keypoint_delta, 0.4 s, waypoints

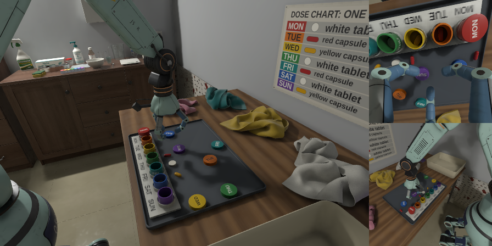R -80 375 614, -1 100 1, 34 0 94, 47, tips 0 -32 132, 27 16 132, -28 16 132. Camera 1220, -3 48 88, 100 6 0

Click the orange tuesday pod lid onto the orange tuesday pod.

R629519419495500506507501490i500500500m500499500
